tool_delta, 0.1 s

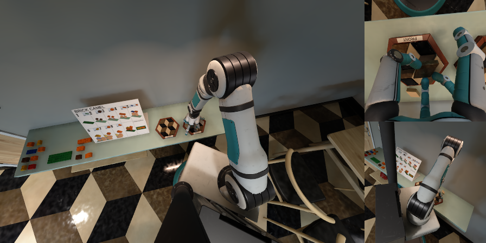R 76 870 375, 0 100 0, -69 0 72, 32, tips 0 -26 133, 89 -29 145, 13 19 133, -13 18 133, -98 -32 141. Base. Camera 937, 0 91 41, 100 0 0

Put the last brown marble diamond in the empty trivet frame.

R501500504500500500485t500512492i501500500m494490493r507491493l498499499 B500500500
